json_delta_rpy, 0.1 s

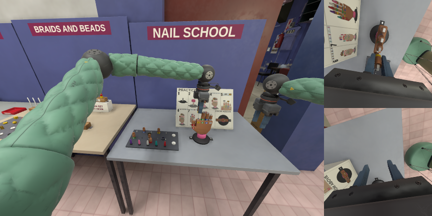R 811 -266 181, 0 0 -100, -97 -25 0, 53. L 789 38 211, 0 0 -100, -96 -27 0, 18. Camera 144 30 521, 84 32 -44, 35 -94 0

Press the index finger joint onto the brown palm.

{"right": {"position": {"x": 0.0, "y": -0.2, "z": 0.0}}, "left": {"position": {"x": 0.0, "y": -0.2, "z": 0.0}, "grip": 0.00}}
